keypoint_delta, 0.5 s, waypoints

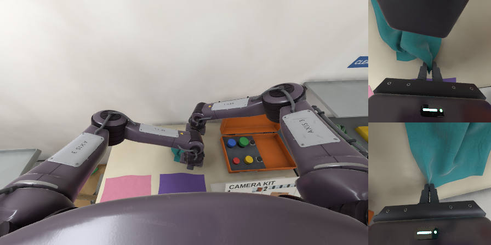R 63 700 406, -2 97 25, -99 -6 14, 2. L 35 700 219, -1 98 18, 98 5 -20, 11. Base. Head -3 54. Camera 734, 0 82 58, 100 0 0

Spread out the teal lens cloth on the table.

R502463494499497510501494517 L468462503493499509504496516 B500500500 E500500
